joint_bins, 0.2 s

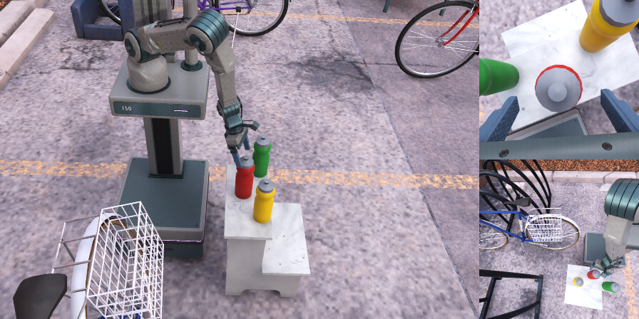R joints -42 57 24 131 -148 28 -51, 224 372 715, 10 29 -95, 95 -31 0, 98. Torso joints 533. Camera 1394 298 1787, -73 4 -68, 0 100 6

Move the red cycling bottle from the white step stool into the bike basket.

128 146 129 115 129 133 121 227 127
